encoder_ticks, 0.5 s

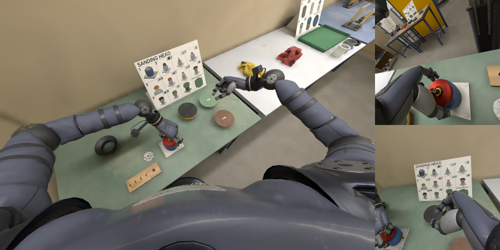R joints 22 58 -26 105 97 -51 18, 501 -202 243, -19 71 -68, 97 26 0, 5, tips 16 33 125, 16 62 125, 7 44 75, -10 40 66, -21 39 60. L joints 60 35 -89 100 96 -60 -66, 374 44 87, 0 1 -100, 52 85 1, 80, tips 15 1 124, 23 -94 125, 7 -94 125, -10 -40 66, -21 -39 60. Torso joints 856. Base. Camera 115 -9 689, 48 -7 -87, -14 -99 0
2302,2709,1752,3247,3151,1471,2250,5,16,33,125,16,62,125,7,44,75,-10,40,66,-21,39,60,2728,2444,1031,3190,3142,1369,1301,80,15,1,124,23,-94,125,7,-94,125,-10,-40,66,-21,-39,60,856,0,0,2048

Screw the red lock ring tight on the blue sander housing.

2302,2709,1752,3246,3151,1472,2249,5,16,32,125,16,62,126,7,44,75,-10,41,65,-21,39,60,2498,2530,1199,3398,2570,1453,2102,80,15,1,124,23,-94,126,7,-94,125,-10,-40,66,-21,-39,59,856,0,0,2048
